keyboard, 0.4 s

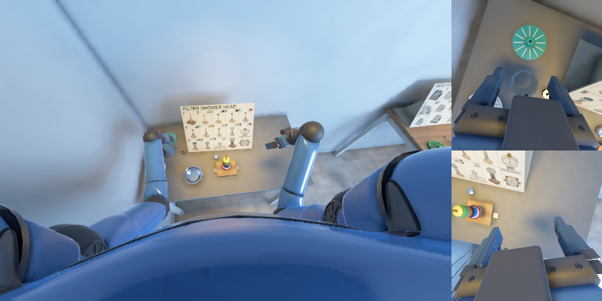R 246 630 394, -20 90 39, 89 0 45, 94. L -363 786 497, -13 87 47, 96 -1 28, 81. Base. Camera 905, 0 88 48, 100 0 0

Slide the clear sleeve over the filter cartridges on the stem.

L> f7
